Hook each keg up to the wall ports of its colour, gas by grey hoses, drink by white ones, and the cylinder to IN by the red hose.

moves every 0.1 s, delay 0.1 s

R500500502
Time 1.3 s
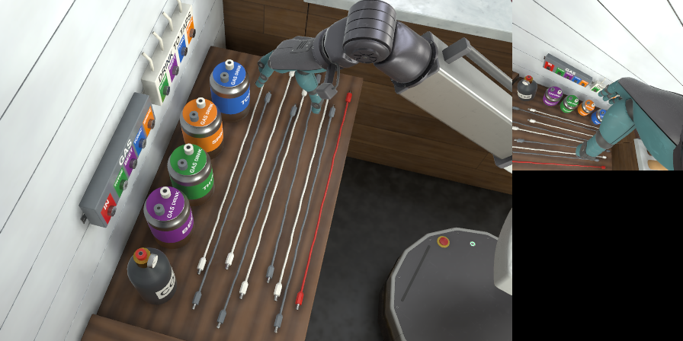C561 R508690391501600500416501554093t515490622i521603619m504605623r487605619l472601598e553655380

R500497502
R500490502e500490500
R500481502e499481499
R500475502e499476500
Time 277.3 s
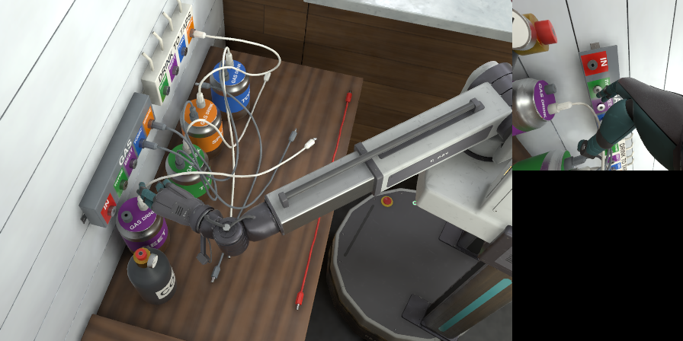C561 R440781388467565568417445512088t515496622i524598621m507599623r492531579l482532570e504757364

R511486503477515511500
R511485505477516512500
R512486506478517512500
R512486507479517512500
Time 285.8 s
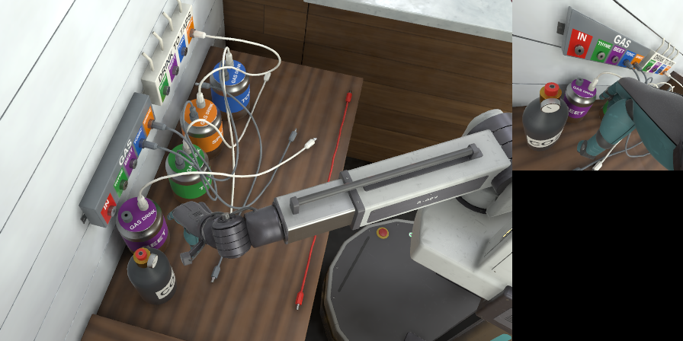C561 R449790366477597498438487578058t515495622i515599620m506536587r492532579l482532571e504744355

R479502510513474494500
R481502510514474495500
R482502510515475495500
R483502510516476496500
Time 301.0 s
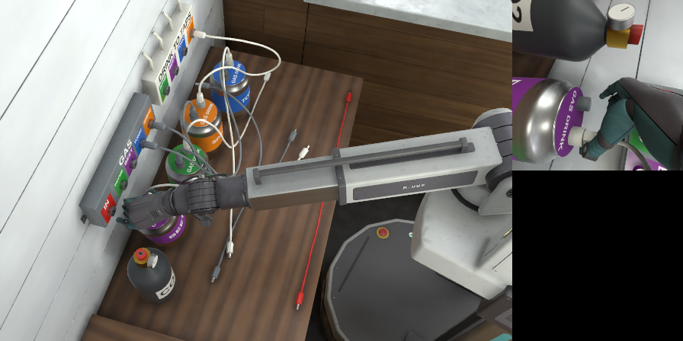C561 R420800389448561561425503434059t511494621i516600619m507536587r491532578l481533571e489762380

hold
hold
Rt528511500
hold
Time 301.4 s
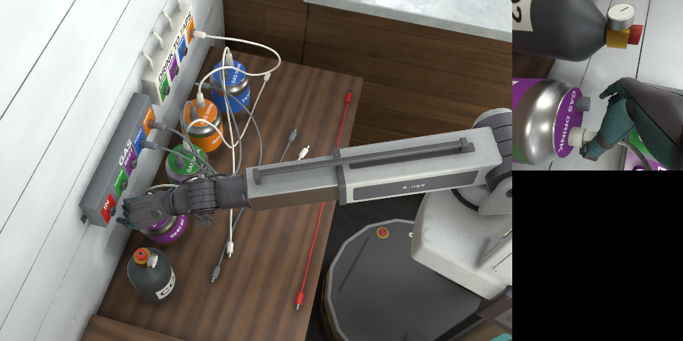C561 R420800389448561561425503433059t511494621i516600619m507536587r491532578l481533571e489761380

Rt529511500
R499506499
R499503499
R499501499t529511499
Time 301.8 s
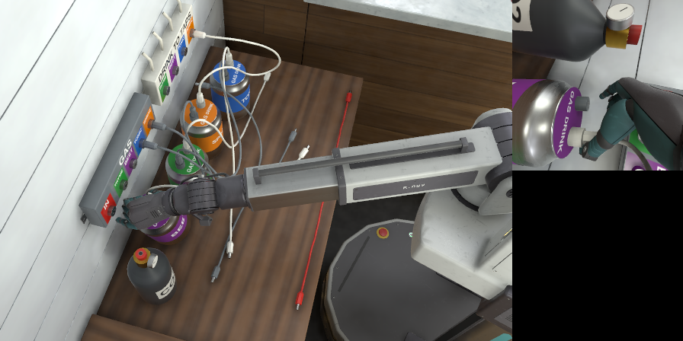C561 R420800389448561560425503433059t513494622i516600619m507536587r491532578l481533571e489761380

R499499499t528511499
R499500499
Rt522510499
R500503500t516509499
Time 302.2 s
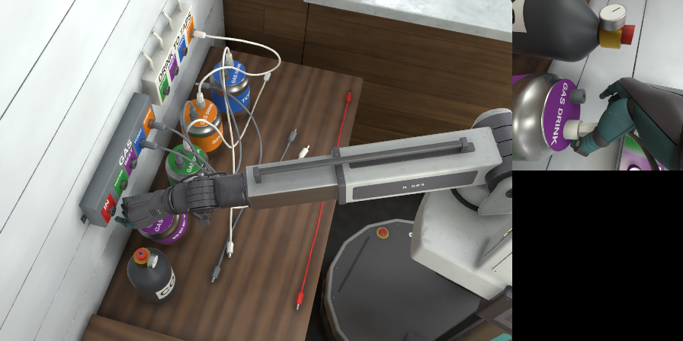C561 R419798388448561560425502434057t530497622i516600619m507536587r491532578l481533571e489760380

Rt511507499
Rt509506500
Rt507505500
Rt505504500
Rt503504501
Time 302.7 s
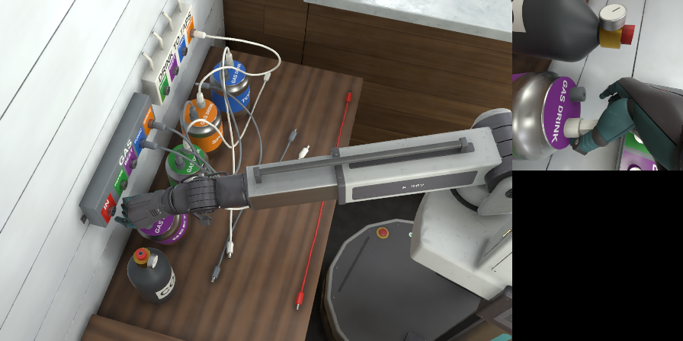C561 R420798388448561560425501434057t529496622i516600619m507536587r491532578l481533571e489760380

R502501500t501503501
R504499499t500503501
R506497497t498502501
R509496495t496501501
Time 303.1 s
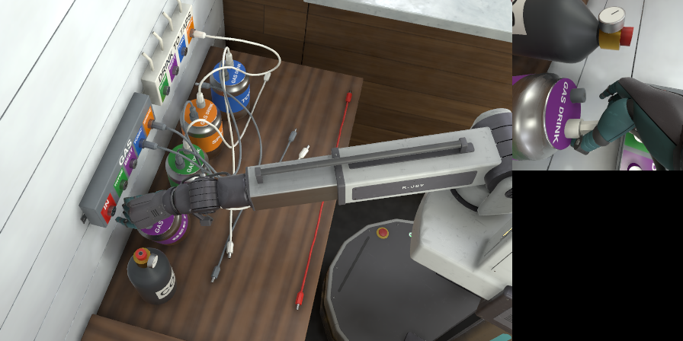C561 R421798388448561559425500434057t526496623i516600619m507536587r491532578l481533571e491759380

R511494494t494501500
R512492494t492502500
R512491494t494503500
R512490493t496504500
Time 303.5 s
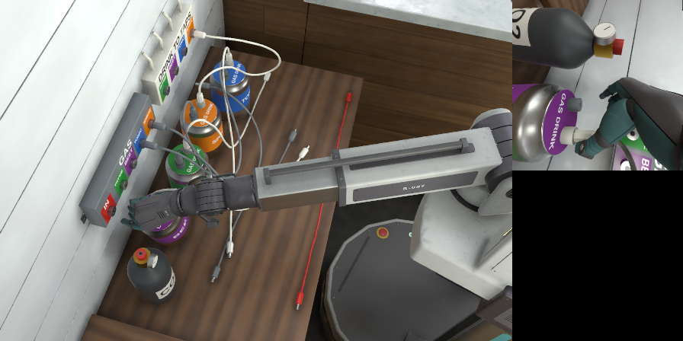C561 R426795385448561559425500434060t516493622i516600619m507536587r491532578l481533571e495757378

R512489493
R512488494t499500500
R512487495t500498500
R511485495
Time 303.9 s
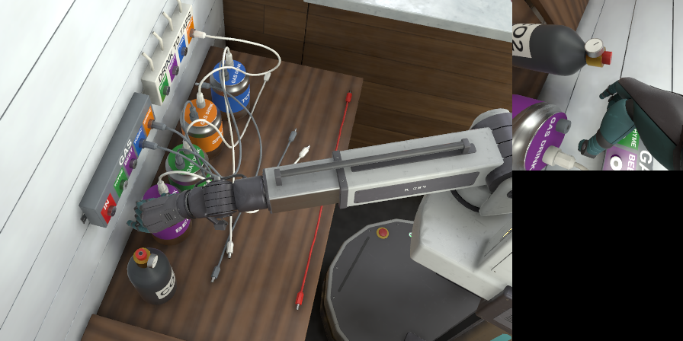C561 R431790382448561559425500434057t514496622i516600619m507536587r491532578l481533571e501752375

R510484495
R509483495t501499500
R509482496
R508481497
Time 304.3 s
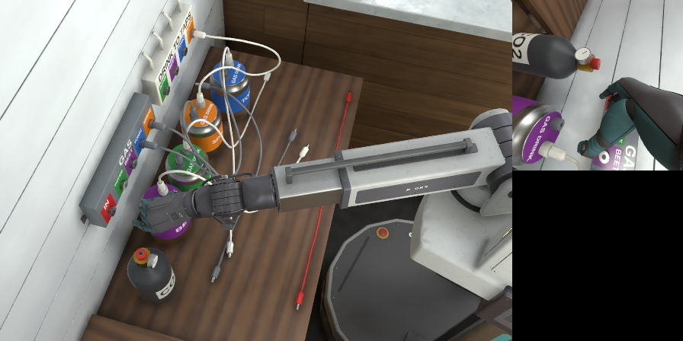C561 R435782379448561559425500434059t515494622i516600619m507536587r491532578l481533571e505746373

R505485499
R503489500
R501494501
hold
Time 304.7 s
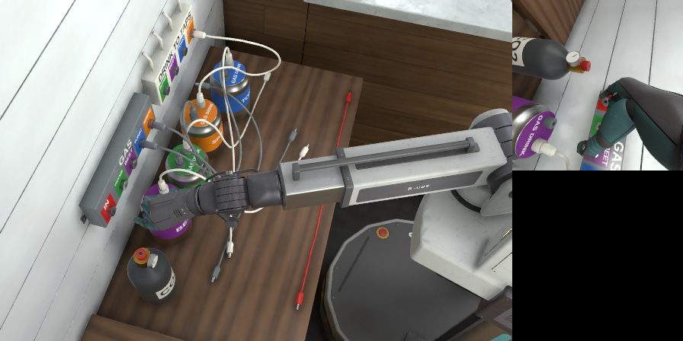C561 R436777378448561559425500434059t515494622i516600619m507536587r491532578l481533571e506742372

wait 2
R500500501
Rm500501500
Rt500499500i501501500m499504508
Rt500498500i504502500m498520525
Rt500497500i507503500m499540533
Rt500497500i506503500m501559527
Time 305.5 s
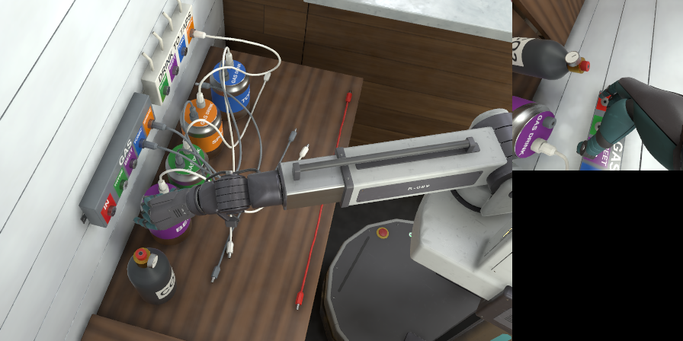C561 R436777378448561560425500434067t515493622i518601619m505547604r491532578l481533571e506742372

Rm502546512
Rm501531502
Ri501500500
hold
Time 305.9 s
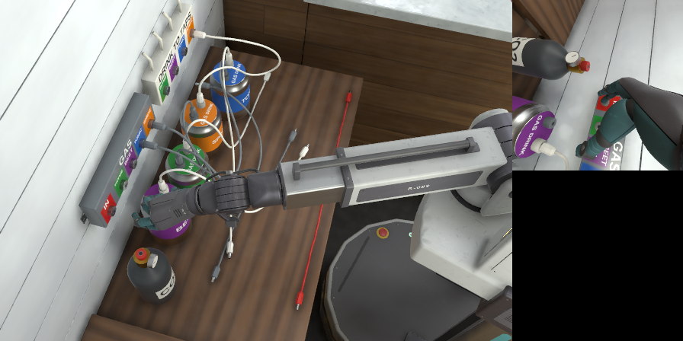C561 R436777378448561560425500434093t515490622i523604619m506602623r491532578l481533571e506742372

R502499500t500503500i500498501m500496500
R508498498500499500500t500506500i500495502m500491500
R517497493498499500500t500509500i500492503m500489500
R529497487492502501500t500510500i500490503m500489500
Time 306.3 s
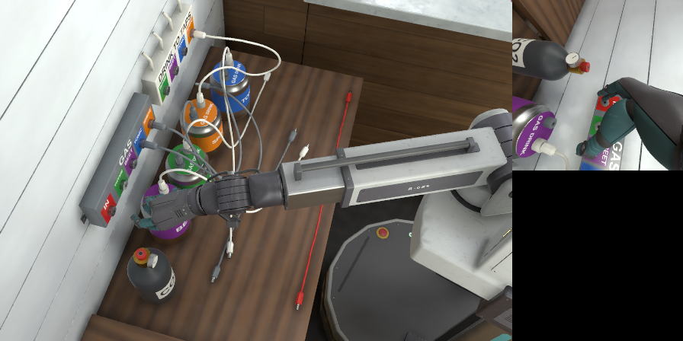C561 R439777377447561559425500434090t515495622i524600620m506598623r491532578l481533571e510741372

R534504486486506500500t500510500i500489503m500489500
R529520491480511498500t500510500i500489502m500489500
R521534495477515495500t500510500i500489501m500489500
R518542496476518494500t500508500i500491500m500489500
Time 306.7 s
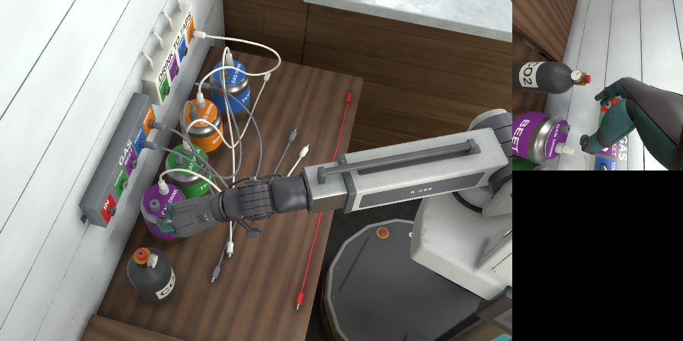C561 R450780372452572551420488441067t515505622i524588623m506586623r491532578l481533571e519743370

R519543496476519494500t500507500i500492500m500489500
R520544497477519494500t500506500i500493500
R520544497477520494500t500507500i500492500m500494500
R520545497478521494500t500508500i500491500m500495500
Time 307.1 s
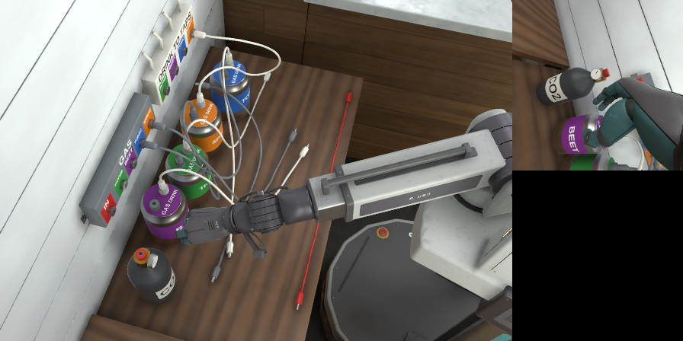C561 R461801369473591531405480475044t515516623i524576623m506572623r491532578l481533571e524757369

R520545496478521494500t500508500
R521545496479522494500t500504500m500499500
R516545498481523495500t500506498i500495499m500495498r500499498l501500499
R505544501483523496500t500503500i500500499m500500499r500499500l501500500
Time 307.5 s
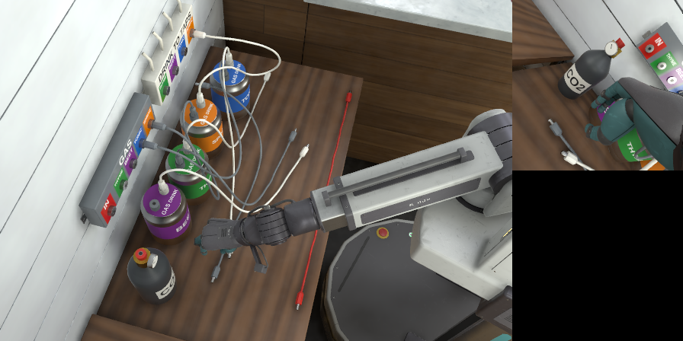C561 R470821366486599508402485512030t515523623i524568623m506569623r491532578l481533571e528770368

R496538503485520497500t500502500i500501500m500501500
R493526504489514498500
R495515503494509499500
Rr500500499
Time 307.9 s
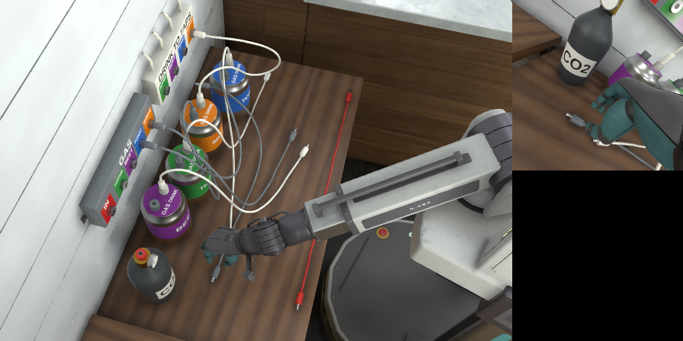C561 R469835366489599492408493539028t515526622i524569623m506569623r491531579l482532570e524779368

R499501501
hold
hold
R499504499500499500500
R499510496500497500500
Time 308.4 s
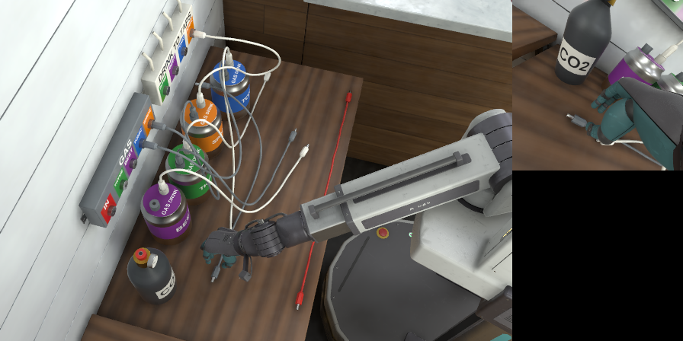C561 R469836366489599492409494541028t515526622i524569623m506569623r491531578l482532570e523780367

R498517494500496500500
R498521494499496500500
R498519496499497500500
R499515499
